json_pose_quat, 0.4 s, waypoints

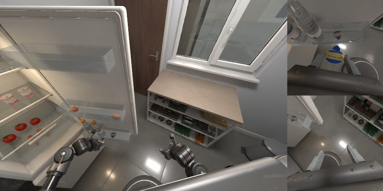R 319 -208 261, 47 11 -87, 25 -97 2, 73. L 477 266 183, 41 -21 -89, -55 -83 -6, 59. Base. Camera 130 -15 975, 70 -14 -70, -19 -98 0
{"right": {"position": [0.319, -0.208, 0.261], "rotation": [0.024, -0.960, -0.125, -0.250], "gripper": 0.073}, "left": {"position": [0.477, 0.266, 0.183], "rotation": [0.040, 0.928, -0.286, 0.236], "gripper": 0.059}, "base": [0.000, 0.000, 0.000]}

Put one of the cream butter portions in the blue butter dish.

{"left": {"position": [0.413, 0.376, 0.206], "rotation": [0.048, 0.928, -0.303, 0.213]}}
